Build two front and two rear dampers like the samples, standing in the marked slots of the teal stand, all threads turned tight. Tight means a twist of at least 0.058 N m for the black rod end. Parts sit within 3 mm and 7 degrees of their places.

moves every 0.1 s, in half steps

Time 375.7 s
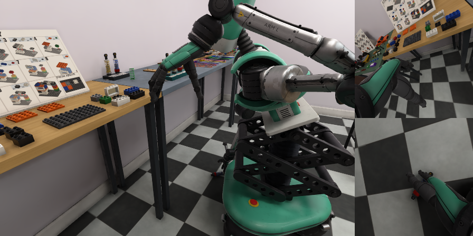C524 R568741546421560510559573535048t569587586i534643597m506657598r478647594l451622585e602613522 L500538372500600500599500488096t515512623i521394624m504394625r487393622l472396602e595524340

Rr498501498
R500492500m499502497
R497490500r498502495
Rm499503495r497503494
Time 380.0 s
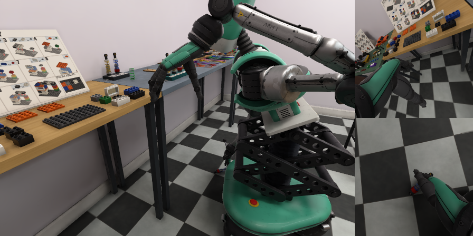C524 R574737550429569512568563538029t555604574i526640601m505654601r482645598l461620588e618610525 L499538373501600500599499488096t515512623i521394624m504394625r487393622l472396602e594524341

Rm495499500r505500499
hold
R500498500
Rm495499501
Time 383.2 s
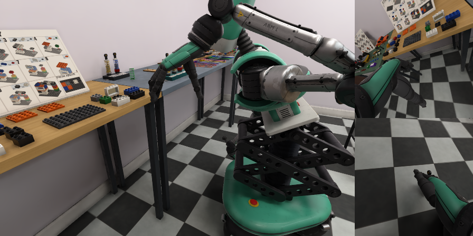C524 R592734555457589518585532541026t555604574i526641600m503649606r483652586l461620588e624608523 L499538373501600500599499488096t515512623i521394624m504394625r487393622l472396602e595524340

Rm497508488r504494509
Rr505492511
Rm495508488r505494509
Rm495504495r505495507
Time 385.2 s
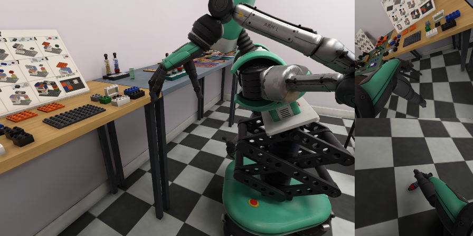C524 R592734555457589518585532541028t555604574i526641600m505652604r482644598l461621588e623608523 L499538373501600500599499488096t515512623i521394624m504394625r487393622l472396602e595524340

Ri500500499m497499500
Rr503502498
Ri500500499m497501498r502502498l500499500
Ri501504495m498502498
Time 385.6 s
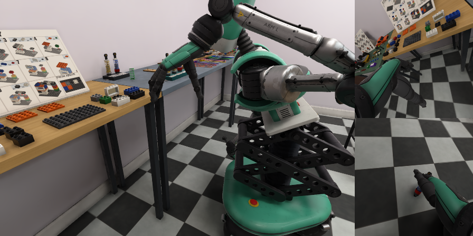C524 R592734555457589518585533541026t555604574i526639603m504651604r483647595l461621588e623608523 L499538373501600500599499488096t515512623i521394624m504394625r487393622l472396602e595524340

Rr502500500l500499500
Rr502499501l499504495
Rm498501499r502498502
R503500500500500497500
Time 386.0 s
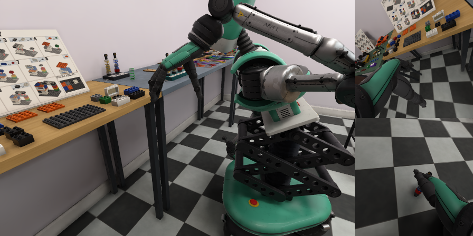C524 R592734555457589518585532541027t555604574i527640601m504652603r483647594l461620589e623608523 L499538373500600500599499488096t515512623i521394624m504394625r487393622l472396602e595524340

R506500501502500496500
R511500502502500493500i500503496e496504488
R517502502503500490500r502499502e494504485
R521502504503500488500m499502498e490506487
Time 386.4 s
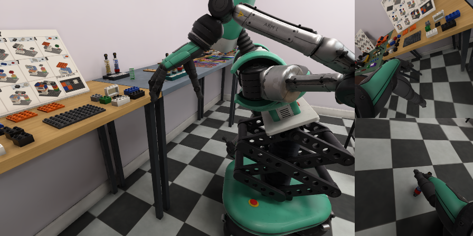C524 R594734555461590519586528542027t555604574i526640601m504652603r482647595l461620589e623609522 L500538373500600500599500488096t515512623i521394624m504394625r487393622l472396602e595524340

R521504504502500486500r502498503e488506491
R521504504502500486500m499503497r502497503e486506491
R521502504503502488500r502498503e486506491
R520502503503502488500r502498502e482506493
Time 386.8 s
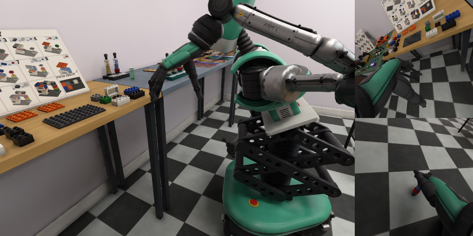C524 R599735556470593521589519542028t555604574i526640601m505654602r482645597l461620588e620610520 L499538373500600500599500488096t515512623i521394624m504394625r487393622l472396602e595524340

R522506503504500485500m498502497r502498502e478506497
R521506504504500485500m498502497r502498502
R518506504503500488500m498502498r502499501
R518506504503500488500m498501499
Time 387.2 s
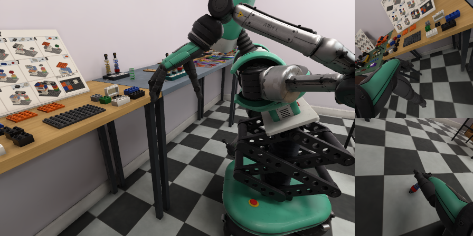C524 R603737557479595523590509542029t555604574i526640601m505655600r482644599l461621588e615611520 L499538373501600500599499488096t515512623i521394624m504394625r487393622l472396602e594524341

R521506504502500486500r502500500
R521504504504500485500m498501498
R521502504504500485500m498501498r502501499
R516494505503500488500m498500500r502501499
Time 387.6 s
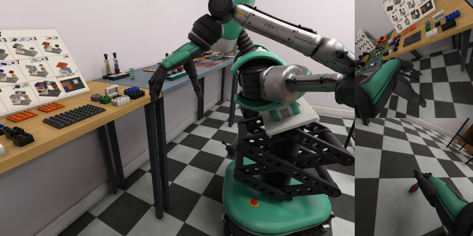C524 R608738558489596525590499543029t555604574i526640601m505655600r482644598l460621588e608612520 L499538373500600500599500488096t515512623i521394624m504394625r487393622l472396602e594524341

R516486505503500488500m498499501
R518482507503500488500
R518480507502500486500m498499501
R516478508502502486500
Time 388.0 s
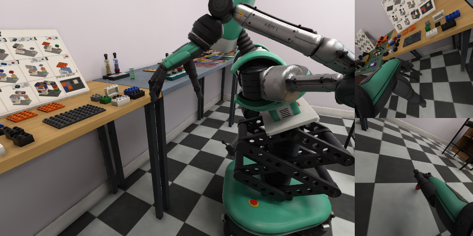C524 R612735559498596527590490543028t555604574i526640601m505653602r482645598l460621588e611612520 L500538373500600500599499488096t515512623i521394624m504394625r487393622l472396602e594524341

R516478508503502488500m497500500r502501500
R516480508503500488500
R515480506503500488500
R515478506503500488500m498501499
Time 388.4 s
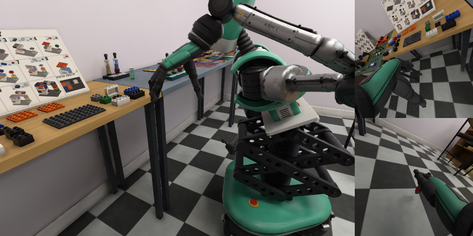C524 R615730561507596528589481542028t555604574i526641601m504652603r482646597l460621588e614612520 L500538373501600500599499488096t515512623i521394624m504394625r487393622l472396602e594524341

R512476506503500488500r502499501
R512476506503500488500m498501498
R512476506503500488500m498501498
R513476508502500489500m498502498r502501498
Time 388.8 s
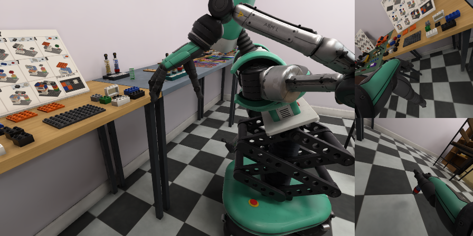C524 R618725562515594530587473541028t555604574i526641601m504652603r482645598l460621588e617611520 L499538373501600500599499488096t515512623i521394624m504394625r487393622l472396602e594524341

R510478507503500490500m498501499l500499500
R512478506503500490500m498501499r503501499
R510476507504500489500m498501499r503500500l500502497
R510474507502500489500m499502498
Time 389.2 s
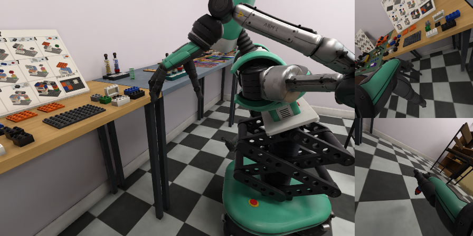C524 R621721564522592532585466541028t555604574i526641601m504653602r483646596l461619590e620610520 L499538373501600500599499488096t515512623i521394624m504394625r487393622l472396602e594524341

R508474507503500490500
R506474508501500492500r502500500l499503496
R506474508501500492500r499500500
R506474508502500493500m501499501
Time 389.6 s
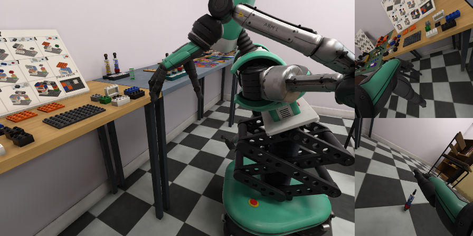C524 R623715565528590533582460540029t555604574i526641601m503655601r485645597l461620589e624609520 L499538373501600500599499488096t515512623i521394624m504394625r487393622l472396602e594524341

R505476506502500493500r498500500
R506476508501500492500
R506474508501498492500
R506474508504500492500
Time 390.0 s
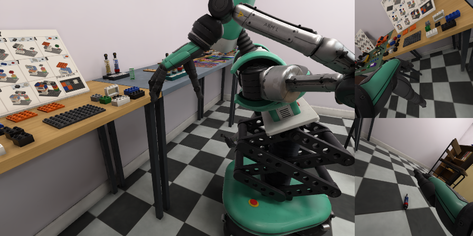C524 R624710567533588534580455540028t555604574i526641601m504653602r483645597l461620589e627608520 L499538373501600500599499488096t515512623i521394624m504394625r487393622l472396602e594524341

R505474506504500492500
R503474508502500493500
R505474506501500492500e513496490
R505474506501500492500e509498486
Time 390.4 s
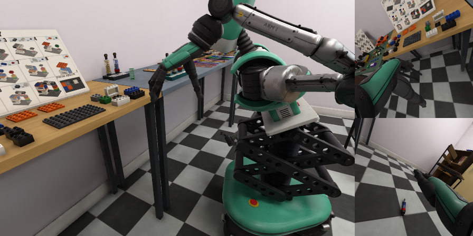C524 R625704568538586535577450539028t555604574i526641600m504653602r483645597l461620589e630607519 L500538373501600500599499488096t515512623i521394624m504394625r487393622l472396602e594524341

R504474505502500493500e509496486
R505474506502500493500e510494493
R505474506502500493500
R505474506502500493500
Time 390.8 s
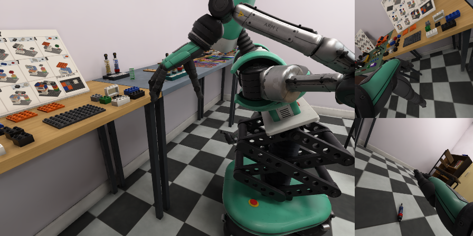C524 R627698570542583536575446539028t555604574i526641600m504653602r483645597l461620588e632606518 L500538373500600500599500488096t515512623i521394624m504394625r487393622l472396602e594524340

R503474508502500493500
R505474506502500493500
R505474506500500493500
R504474505500500493500
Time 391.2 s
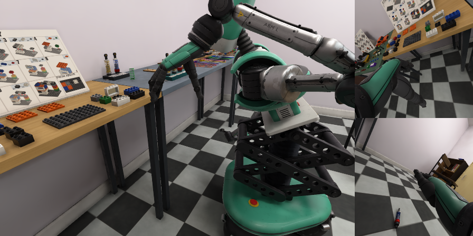C524 R627693571546581537572442538029t555604574i526641600m504653602r483645597l461621588e634605518 L500538373501600500599499488096t515512623i521394624m504394625r487393622l472396602e594524340

R502474506502500493500
R504474505502500493500e507496490
R501472504501500494500e508496484
R502472503501500494500e509496488
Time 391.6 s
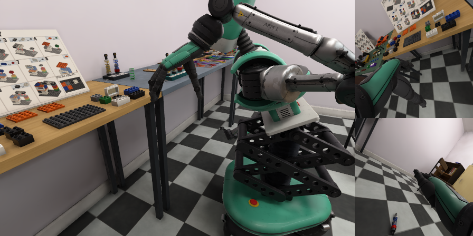C524 R628687572550578537569438538029t555604574i526641600m504653602r483645597l460621588e636604516 L500538373500600500599500488096t515512623i521394624m504394625r487393622l472396602e595524340

R504474505502500493500
R504474505502500493500
R502472506
R501476504502500496500
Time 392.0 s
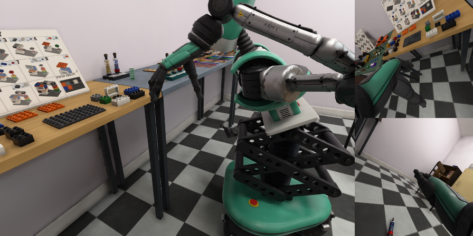C524 R629681573553576538567435537029t555604574i526641600m504653602r483645597l460621588e638602516 L499538373501600500599499488096t515512623i521394624m504394625r487393622l472396602e595524340

R502484503
R501490502500500497500
hold
hold
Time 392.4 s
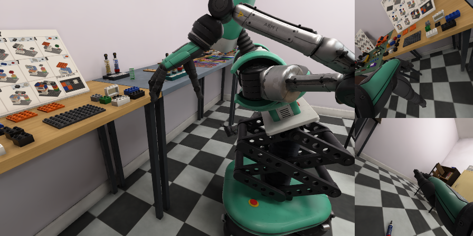C524 R629679573554575539565434537029t555604574i526641600m504653602r483645597l460621588e639602516 L499538373501600500599499488096t515512623i521394624m504394625r487393622l472396602e595524340

hold
Rt504498500i500502497l500500499
Rt524479509i499499500m500497502r500499501
Rt530447525i497497502m500493504r502496503l502501499
Rt509415538i496494503m500483506r503492505l505503497
